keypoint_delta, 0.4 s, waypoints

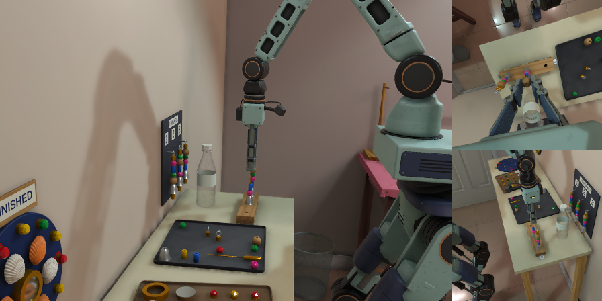R 90 344 1267, 0 100 0, -15 0 -99, 22. Base. Camera 499, 1 24 97, 100 -4 0

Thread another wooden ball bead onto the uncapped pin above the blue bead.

R501532500495500478502500521 B500500500
